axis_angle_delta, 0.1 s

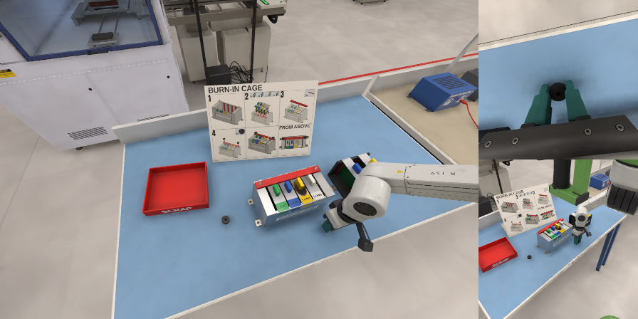R 602 -174 15, 0 0 -100, 0 100 0, 25. Base. Camera 512 173 648, 56 -17 -81, -29 -96 0

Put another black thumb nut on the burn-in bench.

position: 0.0 0.0 0.0; rotation: 0.17 0.82 -0.55 0.1; gripper: 4.0
base: 0.0 0.0 0.0
